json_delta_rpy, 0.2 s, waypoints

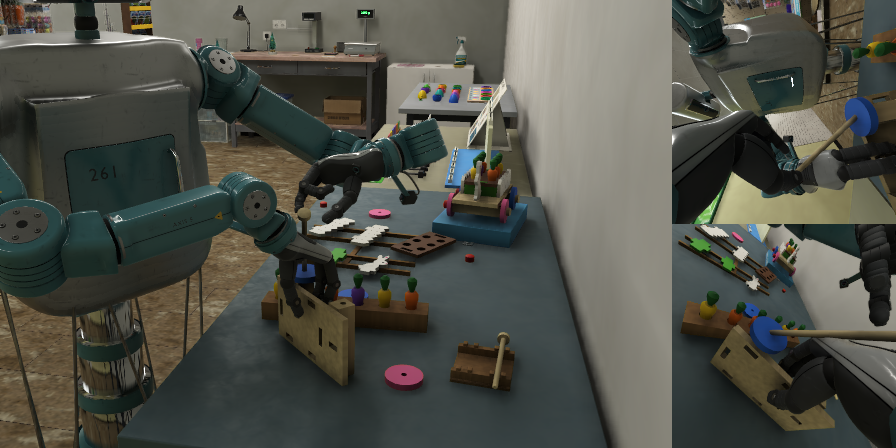R 427 117 947, 3 0 -100, 22 98 1, 19, tips 15 29 125, 24 63 125, 7 63 125. L 413 148 1093, 20 -85 -49, 91 34 -22, 18, tips 15 -23 124, 15 -70 126, 6 -43 75. Base. Camera 1097 -558 1403, -64 70 -32, 74 67 0

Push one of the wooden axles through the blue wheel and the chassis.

{"right": {"position": {"x": 0.0, "y": -0.1, "z": 0.0}, "grip": 0.19, "thumb": {"thumb_x": 0.2, "thumb_y": 0.0, "thumb_z": 0.1}, "index": {"index_x": 0.0, "index_y": -0.4, "index_z": 0.1}}, "left": {"position": {"x": 16.7, "y": -6.1, "z": 21.9}, "rotation": {"roll": 4.1, "pitch": 6.4, "yaw": -6.3}, "thumb": {"thumb_x": 0.0, "thumb_y": -0.5, "thumb_z": -0.1}, "index": {"index_x": 0.0, "index_y": 0.5, "index_z": -0.1}, "middle": {"middle_x": -0.1, "middle_y": 0.0, "middle_z": 0.1}}}
